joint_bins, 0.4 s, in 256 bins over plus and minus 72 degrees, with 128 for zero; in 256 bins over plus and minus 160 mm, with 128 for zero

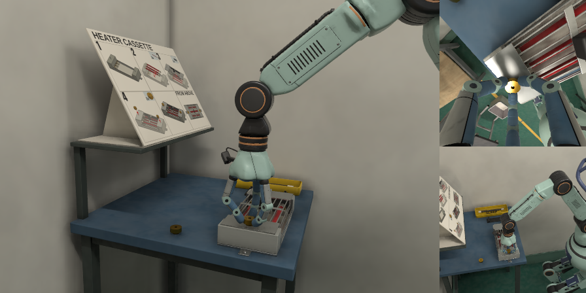R joints -11 16 104 -3 49 160, 445 91 69, 0 0 -100, -84 -54 0, 22, tips 0 -18 145, 17 9 145, -17 10 146. Torso joints 155. Base. Camera 215 719 345, 43 -88 -18, -90 -44 3

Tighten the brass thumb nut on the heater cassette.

128 128 128 128 129 133 13 128 128 128 128 128 128 128 128 128 128 128 128 128
